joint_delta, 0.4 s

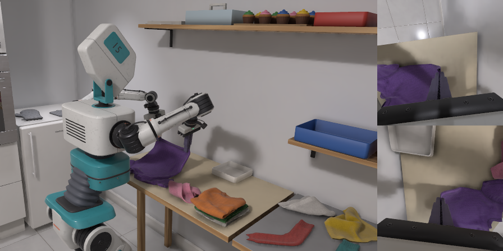R joints 118 26 -122 91 -62 56 143, 529 -76 905, 15 24 -96, -99 1 -15, 3. L joints 102 38 -98 93 96 -79 -37, 531 161 905, 14 -11 -98, 99 -1 15, 3. Torso joints 288. Base. Camera -644 -1196 1514, 70 66 -28, 70 -72 4

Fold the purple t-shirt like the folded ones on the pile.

R436468500414503497452497 L455464494419485525455497
